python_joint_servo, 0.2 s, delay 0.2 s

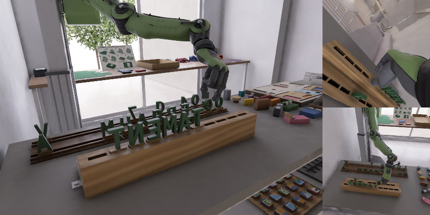R joints 28 51 39 -67 48, 374 -746 157, -32 -13 -94, 19 -98 7, 15, tips 15 26 124, 15 68 125, 6 44 74, -10 40 66. Torso joints 808. Base. Camera 49 -1249 321, 30 90 -32, 94 -33 -3
arm.servo_j([0.486, 0.894, 0.684, -1.161, 0.839])
arm.gripper.move(0.015)
arm.move_thumb(0.015, 0.026, 0.124)
arm.move_index(0.015, 0.068, 0.125)
arm.move_middle(0.006, 0.044, 0.074)
arm.move_ring(-0.010, 0.040, 0.066)
torso.move(0.808)
base.move(0.000, 0.000, 0.000)

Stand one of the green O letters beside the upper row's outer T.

arm.servo_j([0.390, 0.806, 0.949, -1.265, 1.041])
arm.gripper.move(0.014)
